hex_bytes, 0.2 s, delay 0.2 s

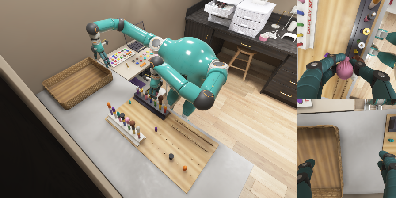R -348 689 942, 0 100 0, 74 0 -67, 126, tips 0 -75 146, 12 74 147, -12 74 147. L 26 746 658, -2 100 -7, 50 7 87, 7, tips 0 13 145, 12 -10 146, -12 -13 147. Base. Camera 955, -2 76 64, 100 2 0

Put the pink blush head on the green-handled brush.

80080080080080080000080080080080080080080080080083A89296182C8067AAFFF800800800800800800800800800800800800
